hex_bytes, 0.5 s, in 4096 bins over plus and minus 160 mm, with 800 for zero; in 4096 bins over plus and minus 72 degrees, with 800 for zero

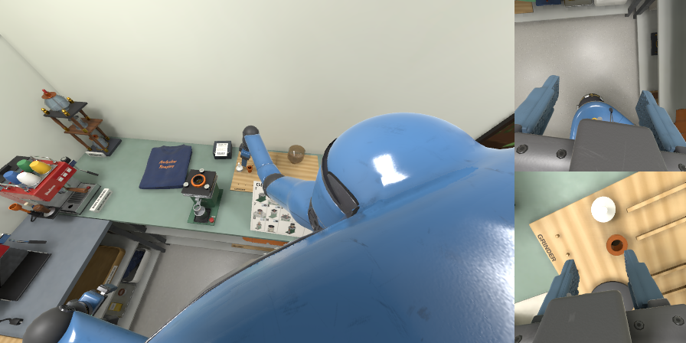R -65 783 629, -15 99 6, 33 -1 94, 56. L -518 709 -38, -32 94 12, 37 1 93, 94. Base. Head -38 55. Camera 1741, 0 82 57, 100 0 0

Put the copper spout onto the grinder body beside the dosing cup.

7AC93B92A81C8047E666F800800800800800800000800800800800800
